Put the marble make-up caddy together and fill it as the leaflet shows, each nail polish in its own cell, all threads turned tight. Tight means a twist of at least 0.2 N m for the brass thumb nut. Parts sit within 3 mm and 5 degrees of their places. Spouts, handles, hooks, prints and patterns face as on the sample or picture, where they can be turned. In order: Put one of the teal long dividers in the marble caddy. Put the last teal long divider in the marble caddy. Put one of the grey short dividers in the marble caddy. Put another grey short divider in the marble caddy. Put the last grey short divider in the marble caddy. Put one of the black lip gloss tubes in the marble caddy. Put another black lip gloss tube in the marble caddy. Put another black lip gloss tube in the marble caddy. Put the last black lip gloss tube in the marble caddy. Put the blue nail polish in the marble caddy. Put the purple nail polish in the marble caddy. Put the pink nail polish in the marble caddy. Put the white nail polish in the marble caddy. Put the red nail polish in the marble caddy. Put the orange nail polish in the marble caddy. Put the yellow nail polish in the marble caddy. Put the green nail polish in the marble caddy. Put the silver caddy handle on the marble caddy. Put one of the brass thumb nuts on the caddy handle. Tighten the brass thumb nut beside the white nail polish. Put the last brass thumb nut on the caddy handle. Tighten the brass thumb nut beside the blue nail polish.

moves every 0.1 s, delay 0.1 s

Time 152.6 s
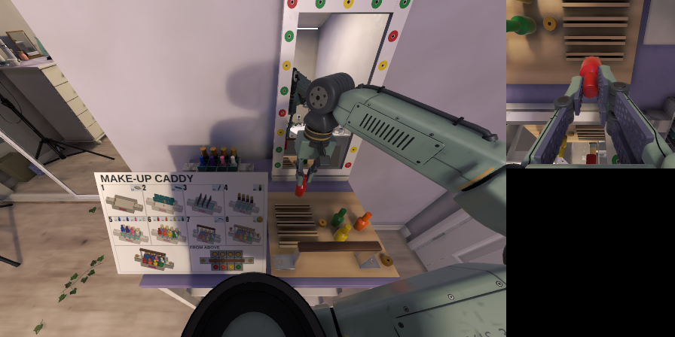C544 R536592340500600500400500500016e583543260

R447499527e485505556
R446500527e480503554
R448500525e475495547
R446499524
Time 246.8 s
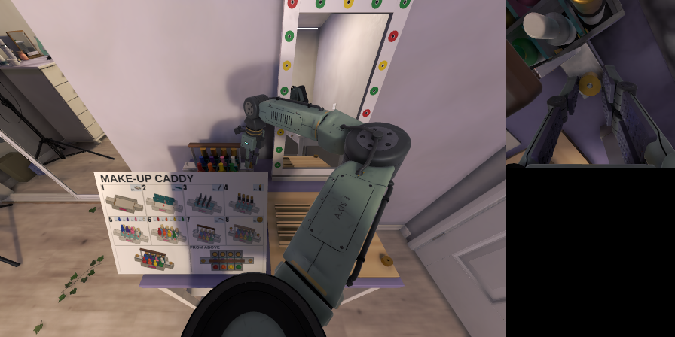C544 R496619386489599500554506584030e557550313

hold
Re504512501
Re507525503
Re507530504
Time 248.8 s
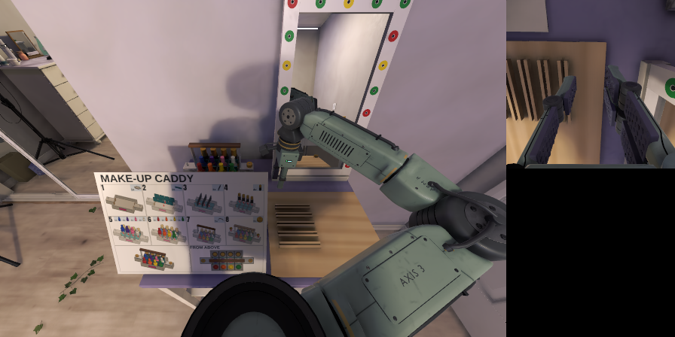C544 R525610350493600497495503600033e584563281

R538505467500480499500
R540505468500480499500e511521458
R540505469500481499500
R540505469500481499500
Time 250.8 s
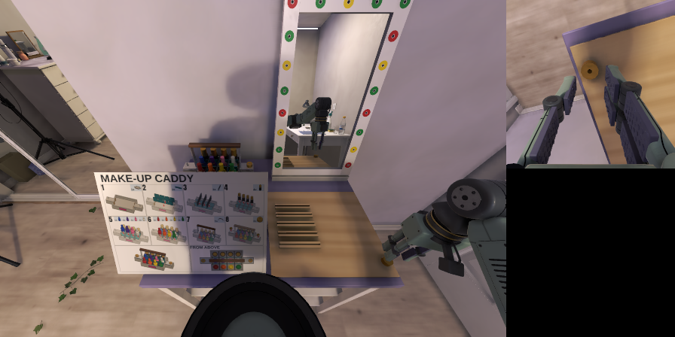C544 R599619293500600501404500527033e582589210

hold
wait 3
R499501501
hold
hold
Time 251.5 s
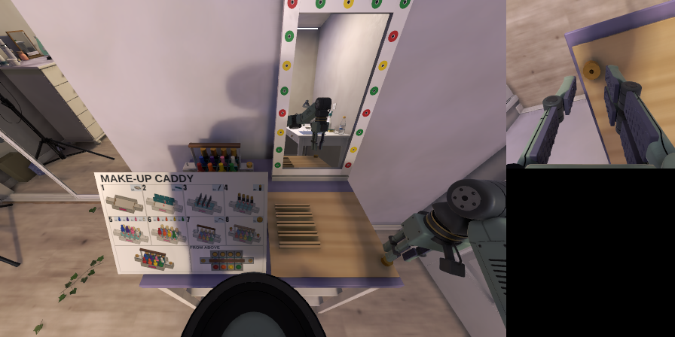C544 R599619293500600500404500527033e582589210

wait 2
R501500500
R502500501 B499502500
R503500502 B498503500
R503499502 B497504500
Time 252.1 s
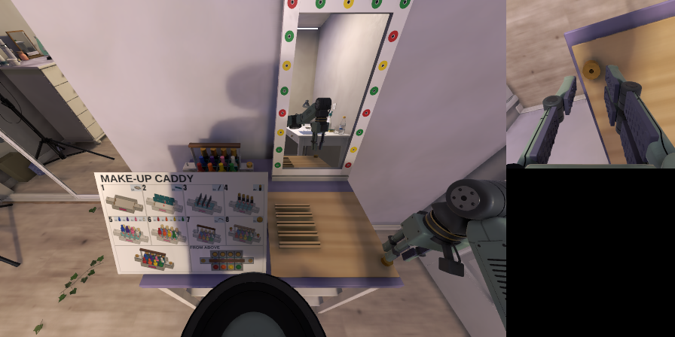C544 R599619293500600500404500527033e582589210

R505499503 B497504500
R506500504 B497505500
R506500505 B496506500
R507500505 B495508500
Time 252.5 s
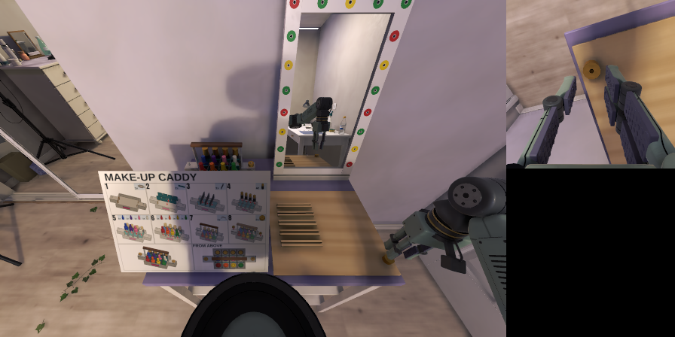C544 R601619295500600500404500527033e583589211

R508500505 B494508500
R509500505500500500500 B494509500
R510500507 B494510500
R510500507 B493511500
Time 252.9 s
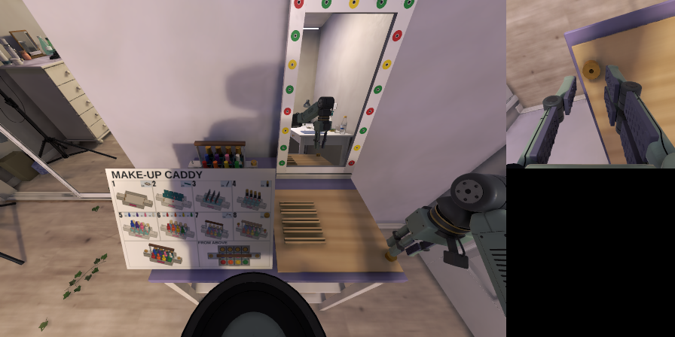C544 R604619297500600500404500527033e584588214

R510500508 B493511500
R512500507 B492512500
R512500508 B492512500
R513500509 B491513500
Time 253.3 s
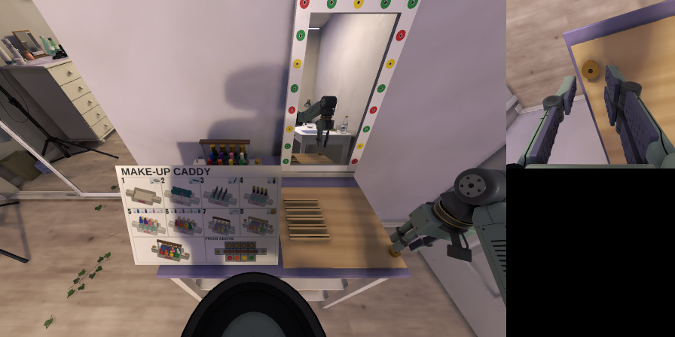C544 R608619300500600500404500527033e586587218

R513500508 B491513500
R514500509 B491514500
R514500509 B491514500
R514500510e504492511 B490514500
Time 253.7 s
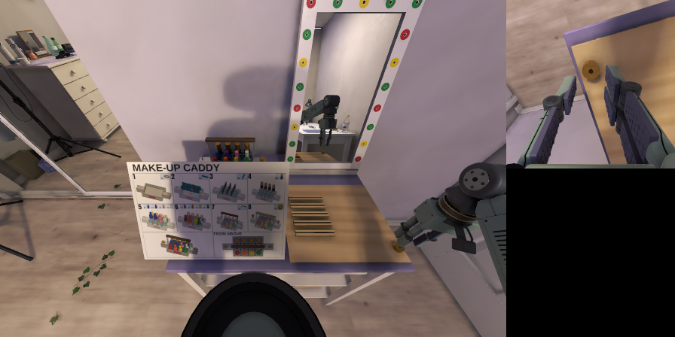C544 R614619303500600500404500526033e587586222

R515500510 B490515500
R515500510 B490515500
R514500510 B490515500
R515500510 B490515500
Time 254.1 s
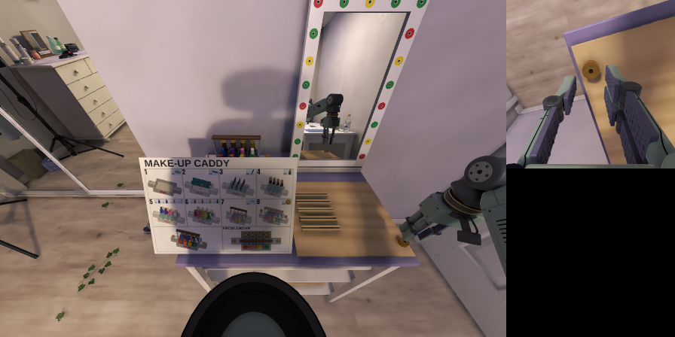C544 R620619308500600500404500527033e589584227

R515499510 B490515500
R515500510 B490515500
R515500510 B490515500
R515500509 B490515500
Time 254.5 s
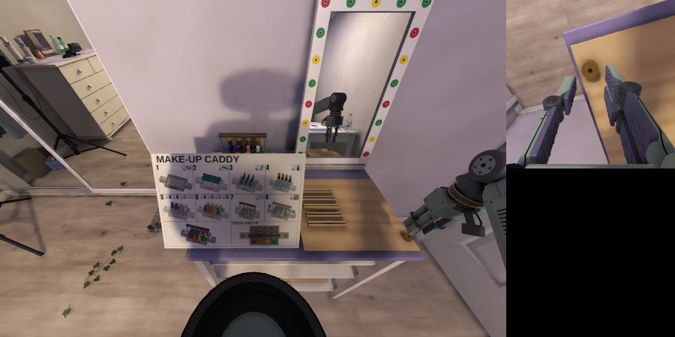C544 R626619312500600500404500527033e590582233

R514500510 B490515500
R514500510 B491514500
R514500509 B491514500
R513500509 B491513500
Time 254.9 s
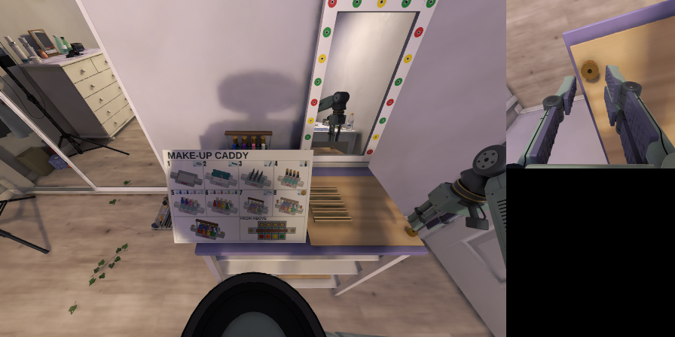C544 R632619316500600500404500527033e591581239

R512500508 B491513500
R512500508 B492512500
R512501508 B493512500
R511500508e501493513 B493511500
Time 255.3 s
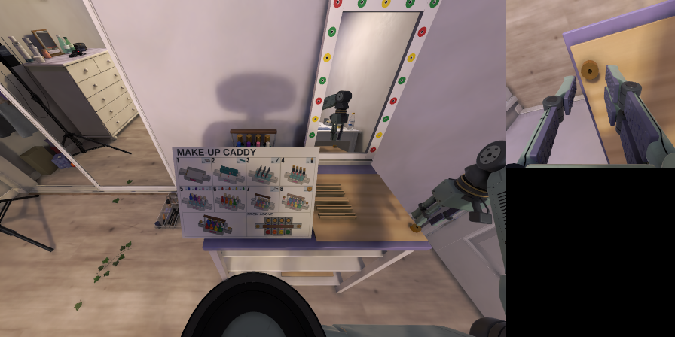C544 R637619319500600500404500527033e591580245

R510500507 B493510500
R510499506 B493510500
R509500505 B494509500
R508500505 B495508500
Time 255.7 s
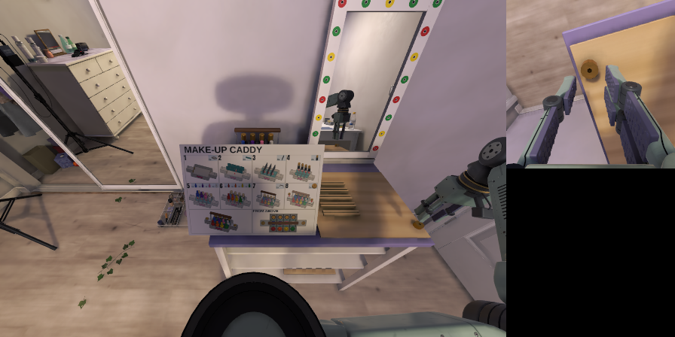C544 R641619322500600500404500527033e591578250

R507500505 B495507500
R506501504 B496506500
R505500504 B496506500
R504500503 B497505500
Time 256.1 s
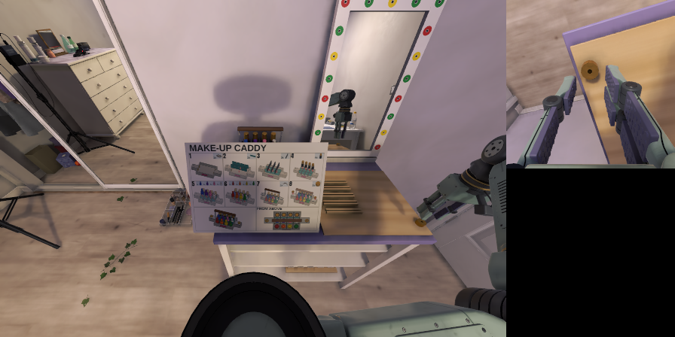C544 R644619324500600500404500527033e591577254

R504500502 B498504500
B499502500
R502500502
hold
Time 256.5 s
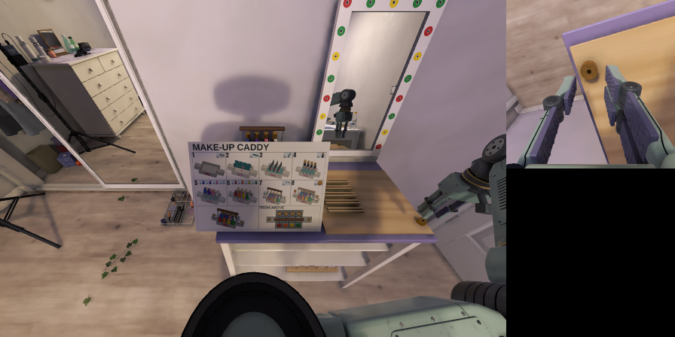C544 R646618325500600500404500527033e591576255

hold
hold
R500505500
R501511499
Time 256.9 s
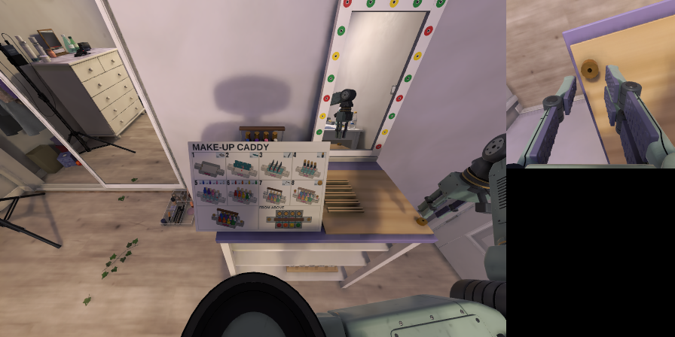C544 R646619325500600500404500527033e591576256

R501520499
R501525499
R500523499
R500516500
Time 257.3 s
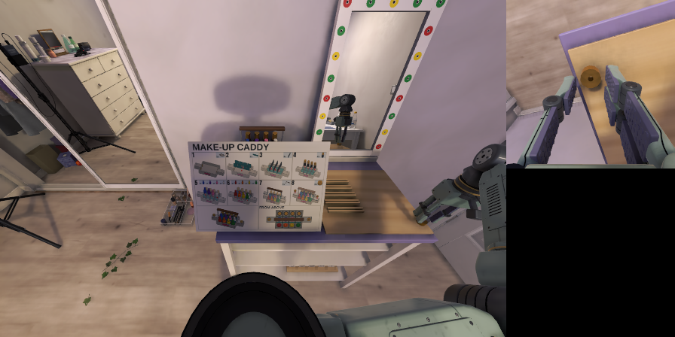C544 R646627325500600500404500527033e591580255

R500508500
hold
hold
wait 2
R500500500500500500483
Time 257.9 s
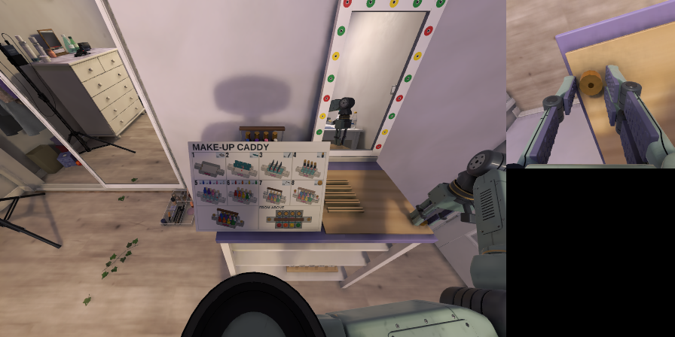C544 R646630325500600500404500527033e591583255

hold
hold
hold
hold
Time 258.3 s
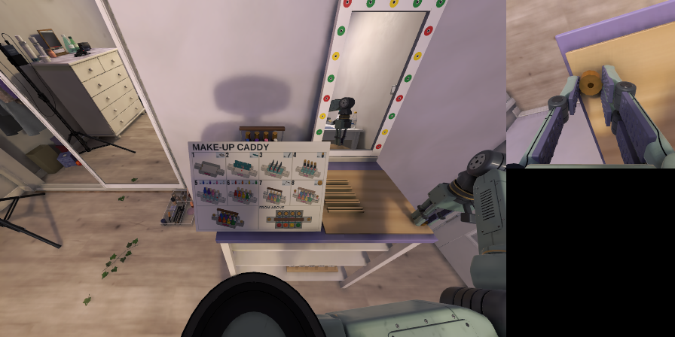C544 R646630325500600500404500527025e591583255

hold
hold
hold
R500499500
R500493500
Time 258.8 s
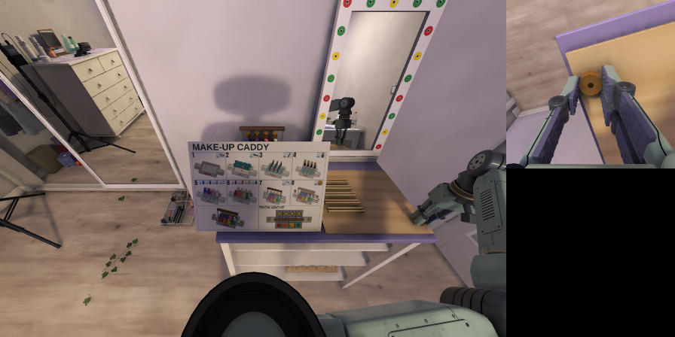C544 R646630325500600500404500527024e591583255

R499485501
R491475506500496500500
R480470513500492500500e501484502
R466474522500486500500e500486502
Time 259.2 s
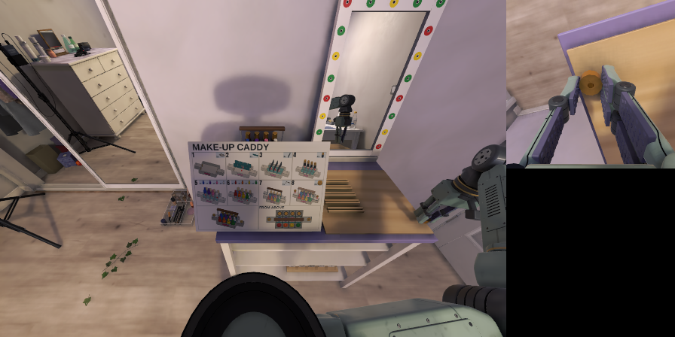C544 R645625326500600500403500525024e591580255

R457482527500482500500e500493504
R452489530500480501500
R450489532500480501500
R450489532500480501500e498478510
